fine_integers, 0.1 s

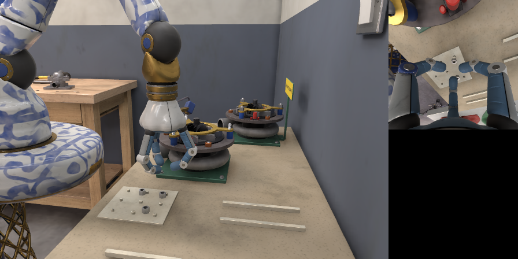R 418 -29 64, 0 0 -100, 58 -81 -1, 27, tips 0 -24 133, 18 10 133, -18 10 133. Base. Camera 580 -574 317, -17 94 -28, 98 18 1
41784,-2860,6425,-29857,-9615,32,2697,0,-2363,13298,1780,1004,13258,-1761,1026,13284,0,0,0

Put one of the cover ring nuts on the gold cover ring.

41615,-3540,4103,-30247,-8303,30,1837,0,-1863,13098,1180,704,12958,-1261,726,12984,8,-9,1
